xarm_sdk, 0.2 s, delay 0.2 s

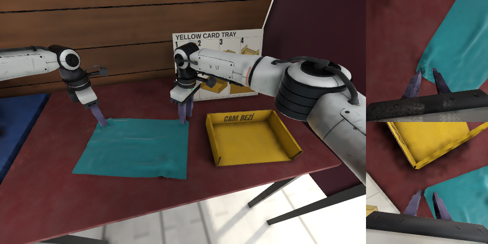R 577 -12 39, 0 0 -100, -84 55 0, 38. L 563 336 40, 0 0 -100, -79 -62 0, 38. Base. Head 0 49. Camera 148 0 496, 66 0 -75, 0 -100 0
right.set_servo_cartesian([577.1, -12.2, 38.9, 180.0, 0.1, -123.0])
right.set_gripper_position(252)
left.set_servo_cartesian([562.8, 336.2, 40.1, -180.0, 0.0, -51.7])
left.set_gripper_position(254)
base.move(0.0, 0.0, 0.0)
head.move(-0.1, 48.7)

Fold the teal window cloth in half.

right.set_servo_cartesian([577.3, -28.7, 101.3, 177.3, 0.2, -131.2])
left.set_servo_cartesian([588.1, 344.7, 101.8, -182.6, -0.2, -44.1])
head.move(-0.1, 48.6)
